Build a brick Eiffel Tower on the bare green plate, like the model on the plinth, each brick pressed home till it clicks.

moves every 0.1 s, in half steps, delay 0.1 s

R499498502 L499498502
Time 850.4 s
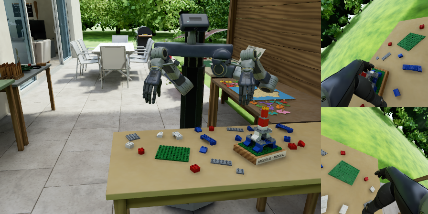C519 R493593558500600500472500404096t515488623i521606624m504606625r487607622l472604602e535594625 L603594560500600500528500596096t515512623i521394624m504394625r487393622l472396602e662589622

Lm500502500
Li498500500m500519499r500511501l500502501
Li496500500m500544485r500542494l502524507
Li495500500m501556462r502564467l506554496
Lm502542456r503552448l507562468
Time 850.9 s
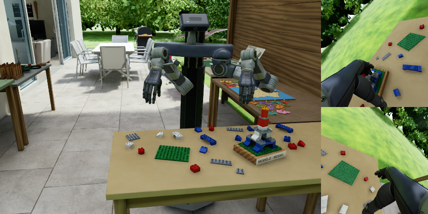C519 R493592558500600500472500404096t515488623i521606624m504606625r487607622l472604602e535593625 L603594560500600500528500596081t515512623i517394624m504438610r488436615l474422609e662589621

Li498500500m502519468r502524453l504539454
R499500504
Lm501501493l500499483
Lm500500495r500500498
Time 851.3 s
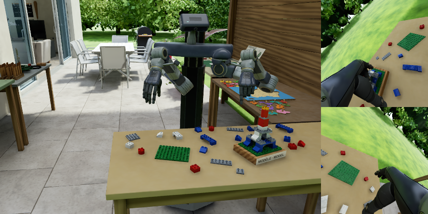C519 R493593558500600500472500404096t515488623i521606624m504606625r487607622l472604602e535594625 L603594560500600500528500596072t515512623i516395624m506457578r490460568l478461563e662589622

R497494501 L499494504r500500498
R497480501e498482499 L499480504l501500499e500482500
R499462504e500464500 L497462503l501500499e498464499
R499450504e500454500 L497450503e499454497
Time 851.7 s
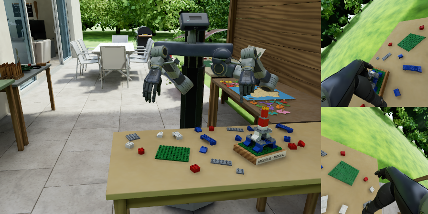C519 R493589558500600501472500404096t515488623i521606624m504606625r487607622l472604602e535592624 L603591560500600500528500596072t515512623i516395624m506456574r490460566l479461560e662587621

R499448504e499450497 L499446504e499452496
R497450501e499452497 L499450502e499454497
R499454502e498456499 L499454502e501456498
R499464502e499462502 L499462502e500462500
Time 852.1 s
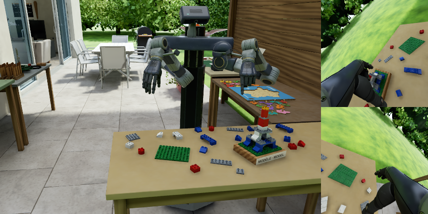C519 R493577558500600500472500404096t515488623i521606624m504606625r487607622l472604602e535579624 L603579560500600500528500596072t515512623i516395624m506456574r490460566l479461560e662574621

R499478504e501474504 L499474502e501474504
R499492504
hold
hold
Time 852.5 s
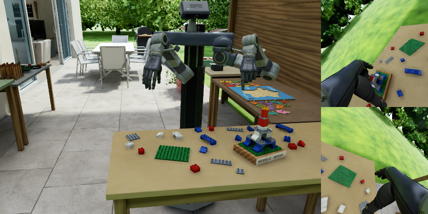C519 R493575558500600500472500404096t515488623i521606624m504606625r487607622l472604602e535576625 L603576560500600500528500596072t515512623i516395624m506456574r490460566l479461560e662571622

hold
hold
B501499503
B505495514
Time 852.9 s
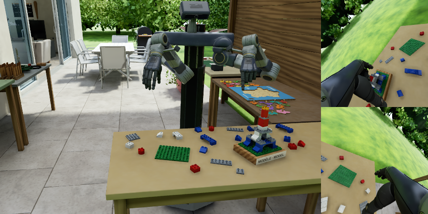C519 R493575558500600500472500404096t515488623i521606624m504606625r487607622l472604602e535576625 L604576560500600500528500596072t515512623i516395624m506456574r490460566l479461560e662571622

B511489530
L496500501 B517483546
B521479557
B524476565
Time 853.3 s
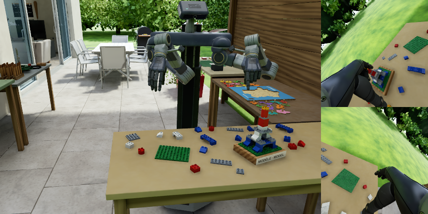C519 R503575547500600500484500401096t515488623i521606624m504606625r487607622l472604602e535576618 L611576562500600500516500599072t515512623i516394624m506456574r490460566l479461560e662571631

B525475568
B525476567
B523478561
B519481552
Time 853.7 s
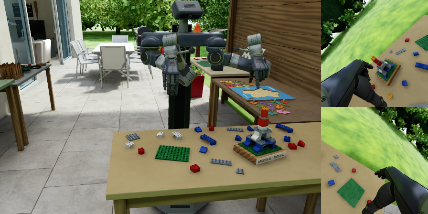C519 R519575531500600500504500400096t515488623i521606624m504606625r487607622l472604602e537576608 L623576569500600500496500600072t515512623i516395624m506456574r490460566l479461560e658571647

B514486538
B508492522
hold
hold
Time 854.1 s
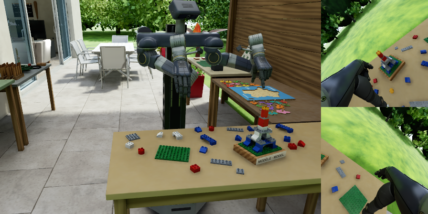C519 R527575526500600501512501401096t515488623i521606624m504606625r487607622l472604602e538576605 L627576572500600500488500599072t515512623i516395624m506456574r490460566l479461560e656571652

hold
hold
hold
hold
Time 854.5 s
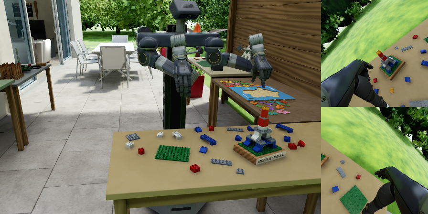C519 R527574527500600500512500401096t515488623i521606624m504606625r487607622l472604602e538576605 L627576572500600500488500599072t515512623i516394624m506456574r490460566l479461560e657571652

hold
hold
R477500500498502499500 L492518499500506500500t500498501i500502501
R452502498498504499500 L483542494498512499500t500490501i500510501
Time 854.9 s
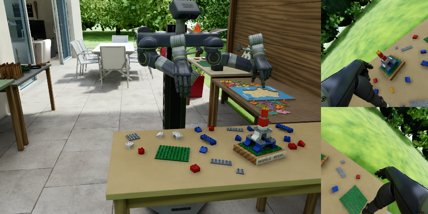C519 R525575527500600500511500401096t515488623i521606624m504606625r487607622l472604602e538576604 L627578572500600500490500599072t515512623i516395624m506456574r490460566l479461560e656572652

R426504493500508500500 L474566491498518499500t500488501i500511501
R408502491500510500500 L468582489500524500500t500487501i500513501e480558510
R397502491500510500500 L465592485500528500500i499513500e476560513
R393504492500510500500 L463598485498528499500i500513500e471562511
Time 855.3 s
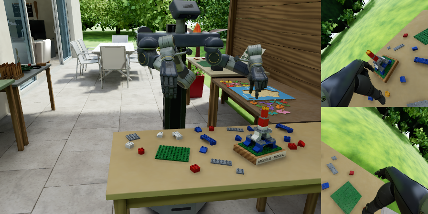C519 R507575525500600500505500400096t515488623i521606624m504606625r487607622l472604602e532576597 L620595569500600500507500600049t515497626i515411626m506456574r490460566l479461560e652585654

R391504491500512500500 L463600485498528499500t500497498i500511500e468562512
R389504491500512500500 L463600485500528500500t500492499i500505500e467556510
R389504491500512500500 L465600485500528500500t500490500i500505500e468550506
R391504491500512500500 L465600485500528500500t500489500e471544505
